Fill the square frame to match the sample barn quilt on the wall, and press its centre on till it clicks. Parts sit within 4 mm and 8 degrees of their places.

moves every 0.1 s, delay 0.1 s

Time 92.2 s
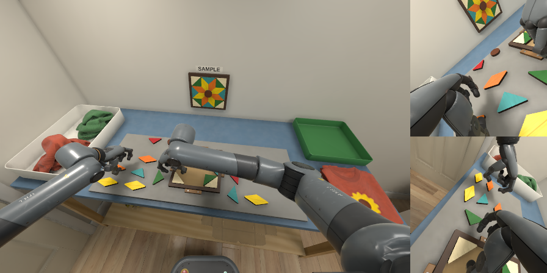C546 R470641334521597492408523532035t517510615i527580613m506544575r487540566e564593295 L413641341500600500480500402026t517483608i527425609m506457575r487460566e377581234

R560502479499495502500t500500499i500500499 L525506496501500501500
R564500478499495504500t500500498 L524509496
R566500477500494507500t500504496i500497497m500500499 L518511497
R565501477501494509500t500506497i500495498m500500497r500500497e565481453 L511511498
R562506478502495509500t500502499i500499500m500500501r500500501e558474451 L505506499
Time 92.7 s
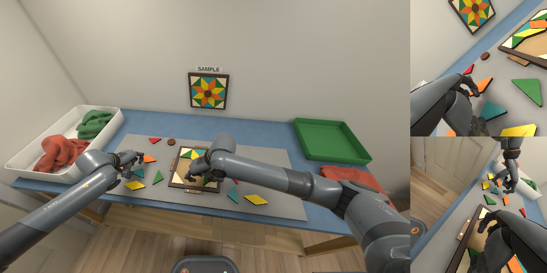C546 R505642321513599496403514522027t517516608i527575609m506544574r487540566e603590273 L425647339500600500480500402026t517483608i527425609m506457575r487460566e381590235

R557510480502495509500m500500501r500500501e547471452 L501502500
R542511486501496507500m500500502
R526510492501498505500
R512506497
R504502499
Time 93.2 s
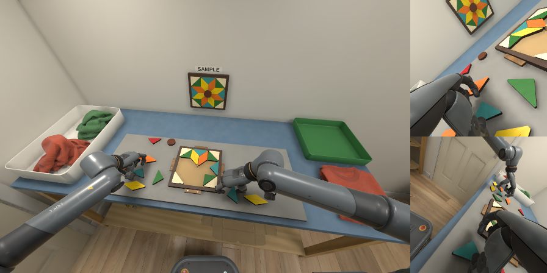C546 R527646313500600500401500515025t517518607i527575609m506544575r487540567e617580256 L426648339500600500480500402026t517483608i527425609m506457575r487460566e381590235

hold
hold
R496488506500500498500t500497501i500503500
R492476515499500496500t500491507i501508507
R486479527499500493500t500487513i501513514
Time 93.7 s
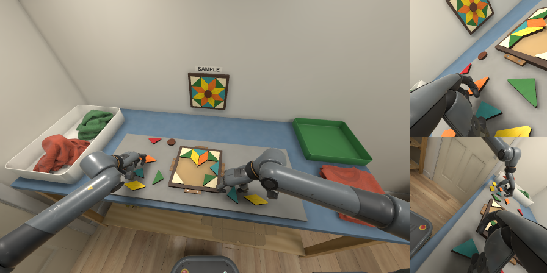C546 R527643315502600500401502515027t517517608i527576609m506544575r487540567e618580257 L426648339500600500480500402026t517483608i527425609m506457575r487460566e381590235

R480487537499500490500t500490513i501511513
R477494541498500489500
R478498540499500490500
R484500529500500493500t500499501
R490499518500500495500
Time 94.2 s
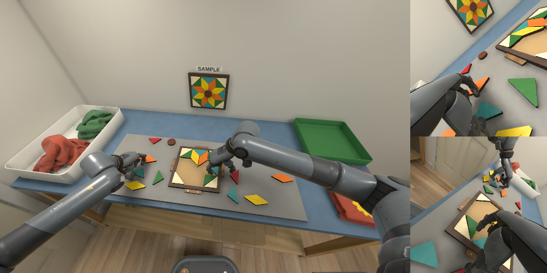C546 R517638334519598496403519515045t517505622i527589624m506544575r487540567e604583278 L426648339500600500480500402026t517483608i527425609m506457575r487460566e382590234

R496499508
hold
hold
hold
R501506500
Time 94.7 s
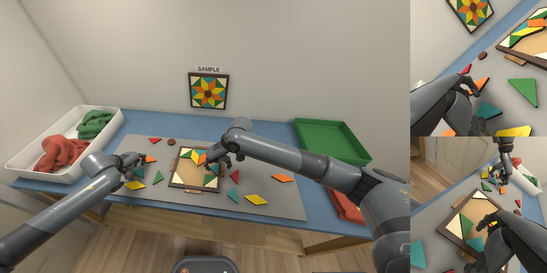C546 R516638338522597496404522515046t517504622i527589624m506544575r487540567e599584284 L426648339500600500480500402026t517483608i527425609m506457575r487460566e382590235

R503511500
R502511500
R501509500
R500507500
R500505500
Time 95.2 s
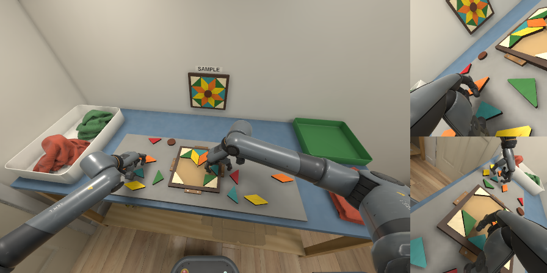C546 R516643338522597496404522515046t517504622i527589624m506544575r487540567e598585283 L426648339500600500480500402026t517483608i527425609m506457575r487460566e382590235

R500502498
R500501496
R500500497
hold
hold
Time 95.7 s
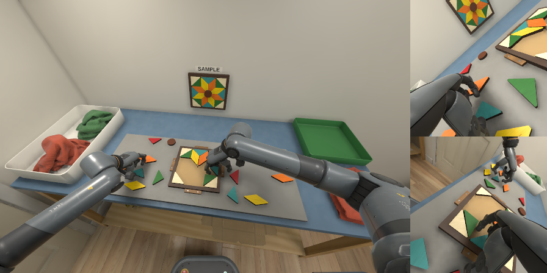C546 R516644337522597496404522515046t517504622i527589624m506544575r487540567e599586282 L426648339500600500480500402026t517483608i527425609m506457575r487460566e382590235

R500500499
R500500498
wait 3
R499499499
R499499498
hold
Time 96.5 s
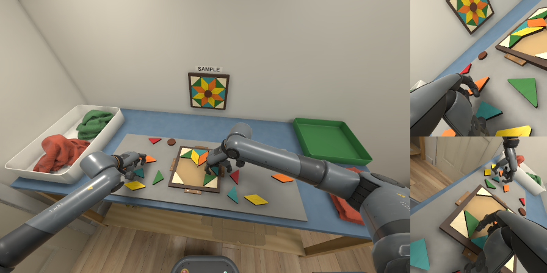C546 R516644336522597496404522515046t517504622i527589624m506544575r487540567e599586282 L426648339500600500480500402026t517483608i527425609m506457575r487460566e382590235

hold
hold
R501496502500499499500
R501492503
R500487503
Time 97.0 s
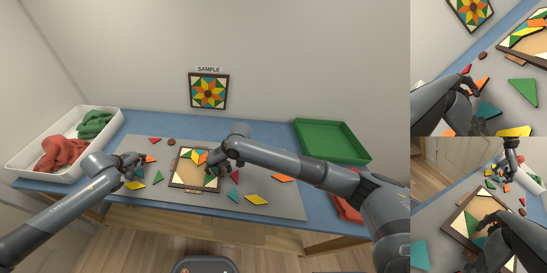C546 R516643336523597496404523515046t517504622i527589624m506544575r487540567e599585282 L426648339500600500480500402026t517483608i527425609m506457575r487460566e382590235

R500485501
R500490500
R500496500
hold
R500500500
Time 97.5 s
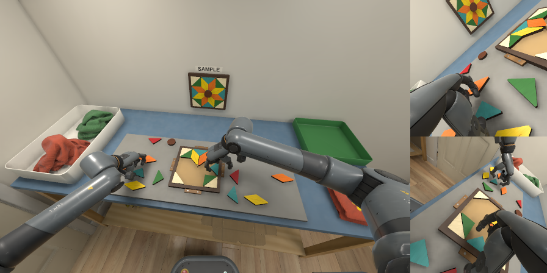C546 R516638337523597497404523514046t517504622i527589624m506544575r487540567e599583283 L426648339500600500480500402026t517483608i527425609m506457575r487460566e382590235

R501501499t500501498i500497496
R503506494t500506491i499491489 L500501500
R506510486t500511486i499488486 L501503499
R513509474500500501500t500511488i499490490 L501506499
R518506465500500502500t500501500i500499500 L500507500
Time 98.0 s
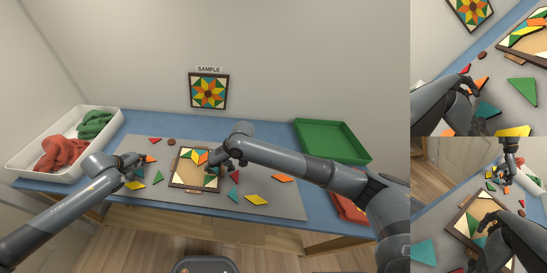C546 R518641332523597497404523514032t517513612i527578612m506544575r487540567e601584281 L426649339500600500480500402026t517483608i527425609m506457575r487460566e382590234

R521507461501500507500t500503500i500498499m500500498r500500498 L500505500
R521510462501500512500t500502498m500499500r500501500 L501503500
R516512470501500514500t500502495i500498497m500500501r500500501
R510511482501500513500t500501497m500500501r500500501
R505507492501500508500t500499499i500499499 L499501500
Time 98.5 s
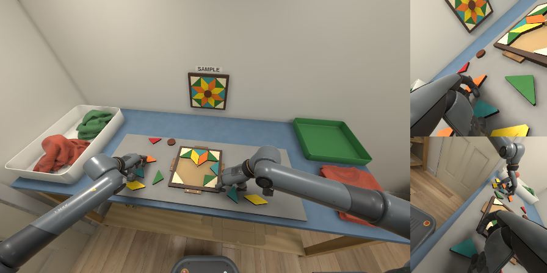C546 R527646314505600500401505515026t517517608i527575609m506544575r487540567e616581260 L426651339500600500480500402026t517483608i527425609m506457575r487460566e382592235

Rt500501500i500500499
Ri500501500
Ri500501501
R500498501t500498500i500503501
R495487504499500498500t500492507i501508508
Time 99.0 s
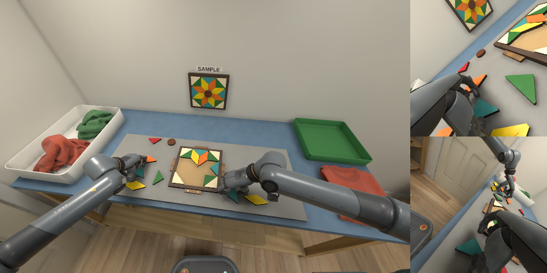C546 R528647313501600500401500515025t517517608i527575609m506544575r487540567e618580256 L426652339500600500480500402026t517483608i527425609m506457575r487460566e383592235

R488477510499500496500t500488513i501510513
R476479519499500493500t500490513
R466487527499500491500t500494507i500503506
R463494531499500490500i500503502
R464498529499500490500t500499501e459507546
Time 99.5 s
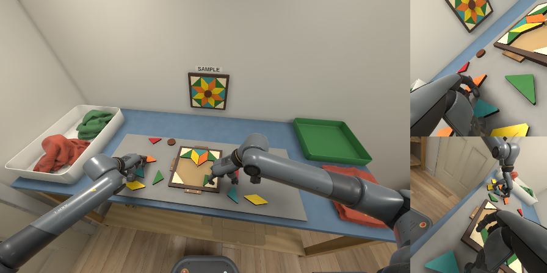C546 R516638323512599498402512515043t517505622i527586622m506544575r487540567e610583269 L426651339499600500480500402026t517483608i527425609m506457575r487460566e383592235

R473499521500500492500i500502501
R484499513500500495500
R493499506500500498500
hold
hold
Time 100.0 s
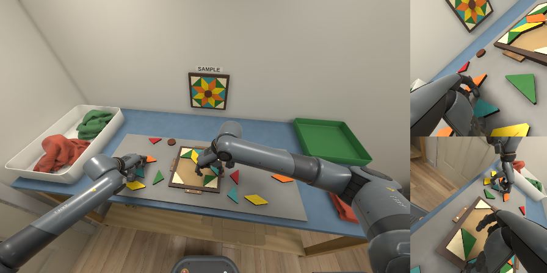C546 R507638331523597496404523514045t517504622i527589624m506544575r487540567e595585286 L426652339500600500480500402026t517483608i527425609m506457575r487460566e383592235

hold
R501507500
R502512499
R502512499
R501509500
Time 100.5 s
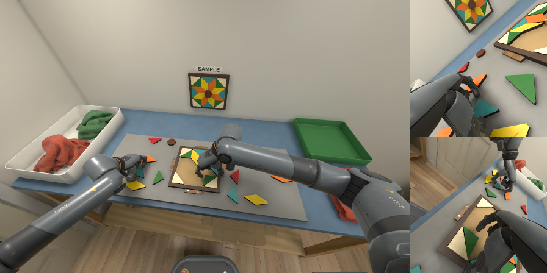C546 R507641331522597496404523514045t517504622i527589624m506544575r487540567e595586285 L426652339500600500480500402026t517483608i527425609m506457575r487460566e383592234

R500506500
R500504500
R502502500
R504501499
hold
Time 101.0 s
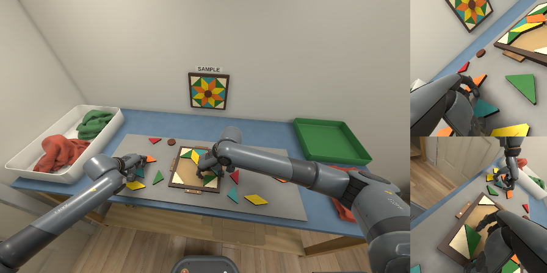C546 R508644331522597496404523515045t517504622i527589624m506544575r487540567e595587284 L426652339500600500480500402026t517483608i527425609m506457575r487460566e383592234

hold
hold
hold
R501500500
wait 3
R501500499
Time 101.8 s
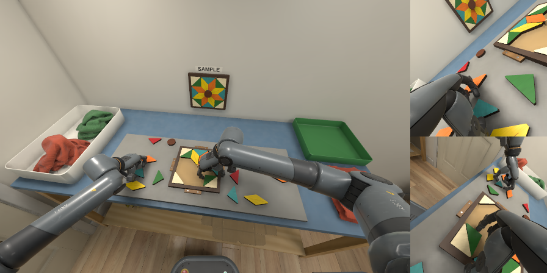C546 R508644331522597497404522515045t517504622i527589624m506544575r487540567e596587284 L426652339500600500480500402026t517483608i527425609m506457575r487460566e383592235

R502499499501500500500
R501499500
hold
hold
R498496501
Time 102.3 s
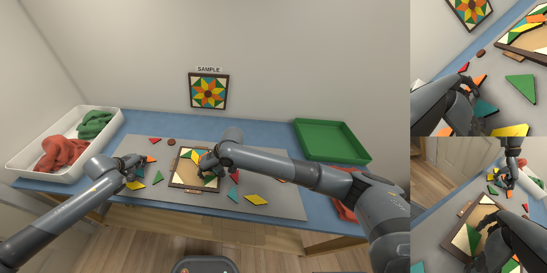C546 R509644331522597497404522515045t517504622i527589624m506544575r487540567e596587283 L426652339500600500480500402026t517483608i527425609m506457575r487460566e383592235

R497492501
R498487500
R499485500
R500489500
hold
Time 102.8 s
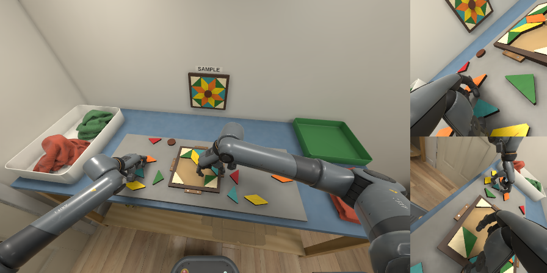C546 R508638331522598497404522515045t517504622i527589624m506544575r487540567e596586285 L426652339500600500480500402026t517483608i527425609m506457575r487460566e383592235

R500500500
hold
Rt500501498i500497496 Lt500497500i500503500
Rt500506491i499492489 Lt500491500i499509500
Rt500511486i499489486 Lt500496500i500501499
Rt500511487i499491489 Lt500497499i500502498m500500498r500500499
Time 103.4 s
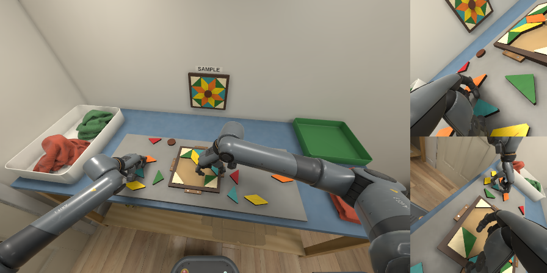C546 R508638331522597497404522515038t517509618i527582617m506544575r487540567e596585285 L426652339500600500480500402019t517479608i526429610m506457575r487460566e383592235

Rt500501500i500499500 Lt501498499i500502498m500500497r500500497
Rt500502501i500497499m500500498r500500498
R500501500t500502498i500498499m500500501r500499500 L500499500t501497499i500503500m500500497r500500497
R503506497t500501498i500500499m500499500r500500499 L500496500t500496499i500504500m500500497r500500497
R506510494499500500500t500504496i500497498m500500498r500500499 L501491500t500495499i500505499m500500497
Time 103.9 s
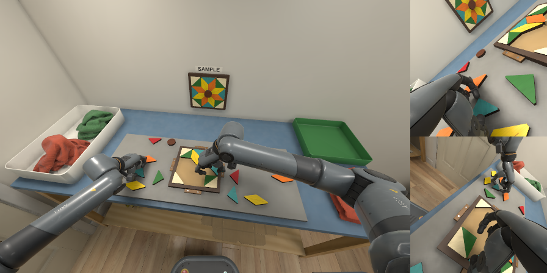C546 R508638331522597497404522515026t517517610i527575609m506544575r487540566e596585285 L426651339500600500480500402019t518478607i526429608m506456571r487459563e383591234

R512509490500500501500t500498498i500500499m500501500r500500501 L507484501500505500500t500494499i499506498m500500497r500500497
R517505485500500503500t500498500i500498499m500500501r500500501 L516481503500512500500m500500497r500500497
R520502482500500505500t500500499i500501500m500500502 L528485506499522500500m500500497
R521501482501500507500t500501500 L540490508499531499500m500500497r500499498
R522501483501500508500 L546495510500536499500m500500497
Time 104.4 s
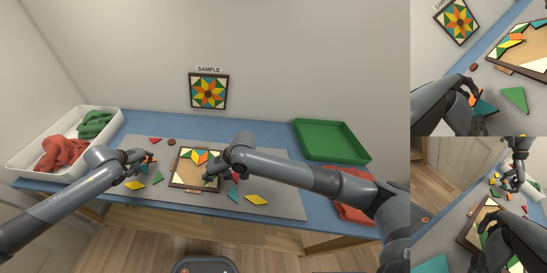C546 R516642324517599498403517515026t517516608i526574609m506544575r487540567e604585277 L436644341499600500456500410018t517478608i526430609m506456567r487459559e380586240

R522502482500500508500 L549498510500538499500
R520505482500500508500 L550499510499539499500m500499498r500499499
R518509484501500507500 L550500509499539499500
R514511488500500506500 L549503509500537499500
R509510493500500504500 L544505508500534499500
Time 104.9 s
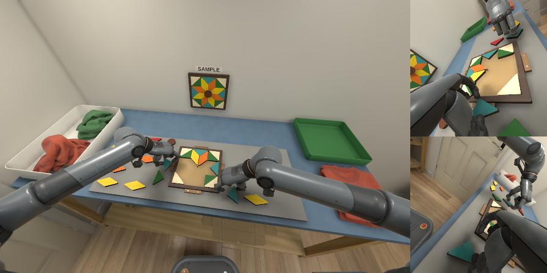C546 R526645314503600500401503515025t517517608i527575609m506544575r487540567e617580260 L462644345500600500408500462019t516478608i526430609m506455563r487458557e385584265

R505507497 L532506506500525499500
L520505504500516500500
L509503501500507500500
hold
L500500500500500500500
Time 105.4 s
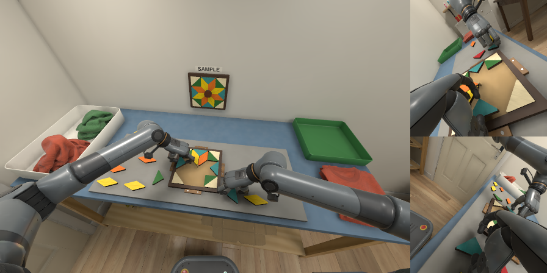C546 R528647313500600500401500515025t517517608i527575609m506544575r487540567e618579256 L475646347500600500400500494019t516478608i526430609m506455563r487458557e397587279

hold
hold
L499502500500498500500
L497503499500496500500
L498504499
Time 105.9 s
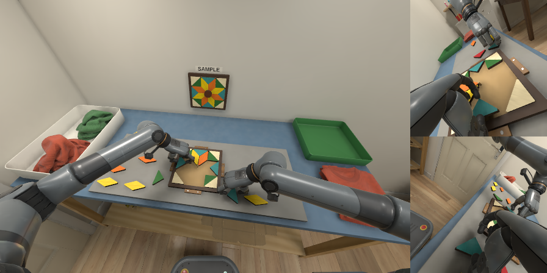C546 R528647313500600500401500515025t517517608i527575609m506544575r487540567e618579256 L475647347500600500400500493019t516478608i526430609m506455563r487458557e397588279

L499504500
L500505500
L500506500
L499504500
hold
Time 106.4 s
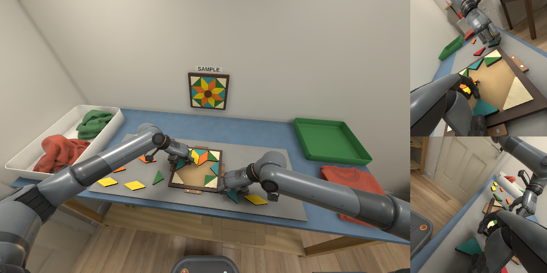C546 R528647313500600500401500515025t517517608i527575609m506544575r487540567e618579256 L474649347500600500400500491019t516478608i526430609m506455563r487458557e397589278

L499500500
Lt502493498i499507498r500499499
hold
hold
L500500500t501497499i500503499
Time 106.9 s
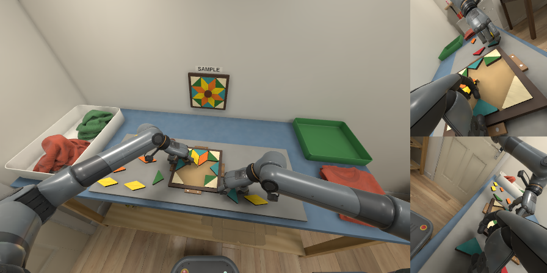C546 R528647313500600500401500515025t517517608i527575609m506544575r487540567e618579256 L474650347500600500400500491019t517478608i526430609m506455563r486457556e397589278

Lt499500500i500500499r500501501
Lt500501500i500499500
Lt500502500i500498500
Lt500503500i500497500m500500501
Lt500504500i500496500m500501505r500501504
Lm500502507r500502506
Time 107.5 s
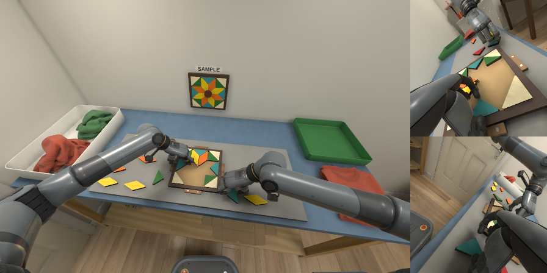C546 R528647313500600500401500515025t517517608i527575609m506544575r487540567e618579256 L474650348500600500400500491021t517479608i526428609m506455563r487458557e397589278

Lt501502500m500501508r500502507
L500498500m500500506r500501505
L500493500m500499504r500500504
L497489498m500499503
L491488494
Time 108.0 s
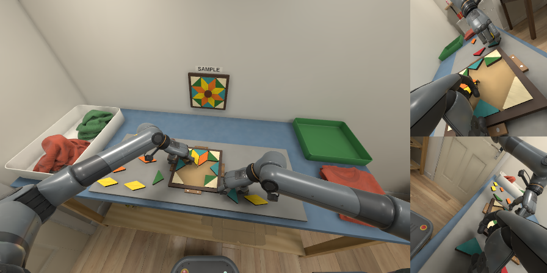C546 R528647313500600500401500515025t517517608i527575609m506544575r487540567e618579256 L474648347500600500400500491025t517482608i527425609m506457573r487460565e397588278

L482489486500502500500
L472492478500503500500
L465499474500503500500
L463506472500504500500
L469510476499504500500
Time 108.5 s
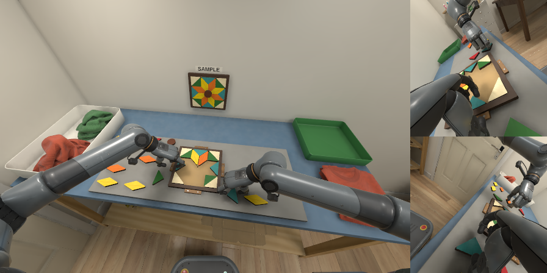C546 R528647313500600500401500515025t517517608i527575609m506544575r487540567e618579256 L462644339500600501400500494025t517482608i527425609m506456575r487460566e387583269

L479511484
L489509492499501500500
hold
hold
hold
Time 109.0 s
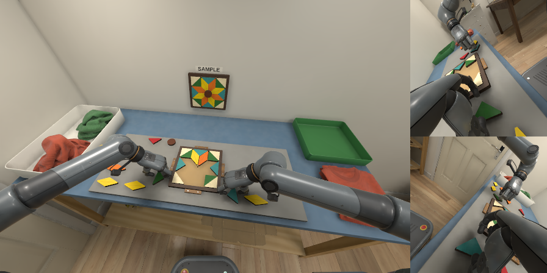C546 R528647313500600500401500515025t517517608i527575609m506544575r487540567e618579256 L451648331500600500400500498025t517482608i527425609m506456575r487460566e381580261

hold
L500502500
L500504500
L500506500
L500507500
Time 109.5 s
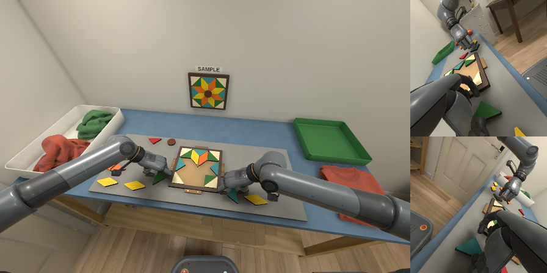C546 R528647313500600500401500515025t517517608i527575609m506544575r487540567e618579256 L452649331500600500400500498025t517482608i527425609m506456575r487460566e382581261

L500506500
L500504500
hold
hold
L500496499
L500492499
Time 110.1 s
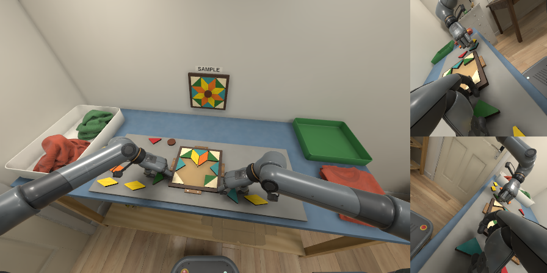C546 R528647313500600500401500515025t517517608i527575609m506544575r487540567e618579257 L452652332500600500400500498025t517482608i527425609m506456575r487460566e382582262

L499492500
L499495501
hold
hold
hold
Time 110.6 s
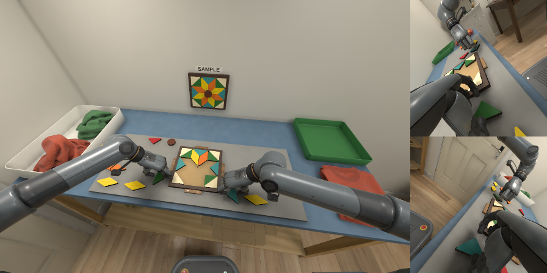C546 R528647313500600500401500515025t517517608i527575609m506544575r487540567e618579256 L451649331500600500400500498025t517482608i527425609m506456575r487460566e382581261

hold
L501502500
L501505500
L500507500
L499506500
L500504500
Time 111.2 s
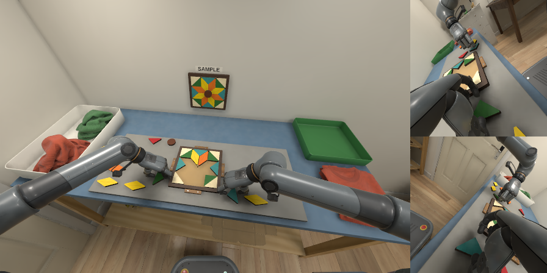C546 R528647313500600500401500515025t517517608i527575609m506544575r487540567e618579256 L452651331500600500400500498025t517482608i527425609m506456575r487460566e382582261

hold
hold
Lt500497500i500502500
Lt500495500i499508500
Li499510500
Li500505500
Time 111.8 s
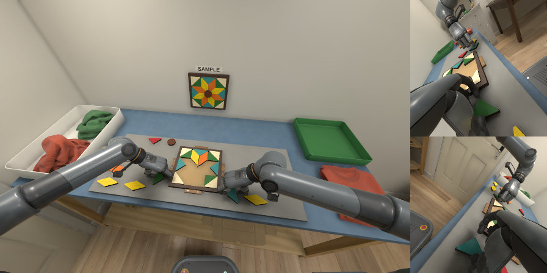C546 R528647313500600500401500515025t517517608i527575609m506544575r487540567e618579256 L452652331500600500400500498020t517479608i526430609m506456575r487460566e382582261

Lt500501500i500501500
Lt500498499i500502499m500500499r500500499
L499500500t501497498i500503498m500500497r500500497
L499496500t501495499i500504499
L500491500i500505499m500500497r500500497
L505485500501496499500t500495499i499506498m500500497r500500497
L511483501501491500500t500494498i499507497m500500497
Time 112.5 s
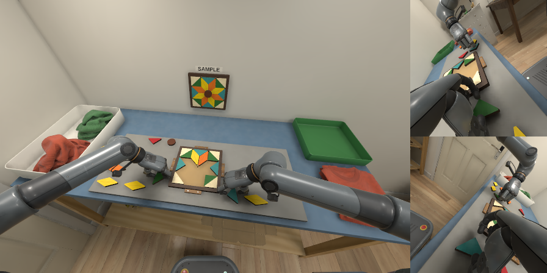C546 R528647313500600500401500515025t517517608i527575609m506544575r487540567e618579256 L452650331500600500400500498019t517479608i526431609m506456572r487460563e382581261

L519487501500483501500t500493498i499508497m500500497r500500497
L526492502500475500500
L531497503500471500500m500500497r500500497
L533500503500470500500
L533503502501470500500
